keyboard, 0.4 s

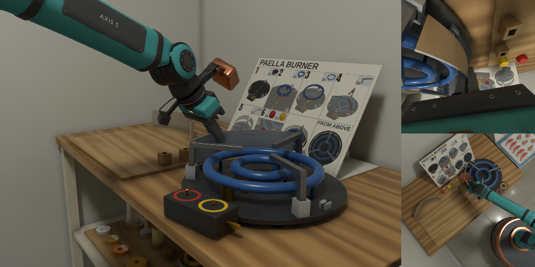R 44 237 898, 47 82 33, -57 0 82, 3. Camera 327, 0 25 97, 100 0 0

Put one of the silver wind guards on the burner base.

> d1 f10 x3
